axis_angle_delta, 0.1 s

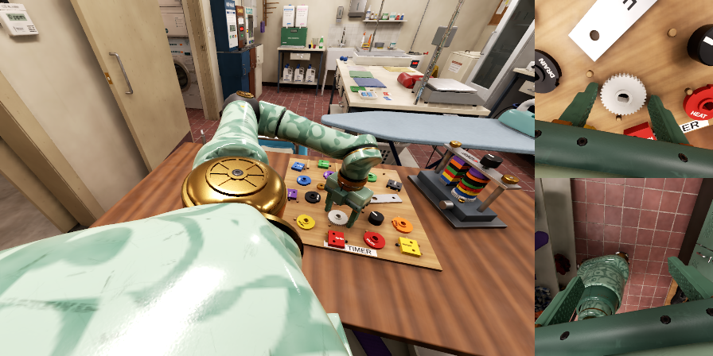R 444 -281 175, 0 0 -100, 0 -100 0, 110. L 351 449 26, -1 0 -100, 51 -86 -1, 67. Base. Head 83 38. Camera 97 86 474, 9 78 -62, 99 -12 0

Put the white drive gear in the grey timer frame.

right position: 0.0 0.0 0.0
left position: 0.1 0.0 -0.1; rotation: -0.16 -0.98 -0.09 0.5; gripper: 5.2
base: 0.0 0.0 0.0
head: -0.1 0.0
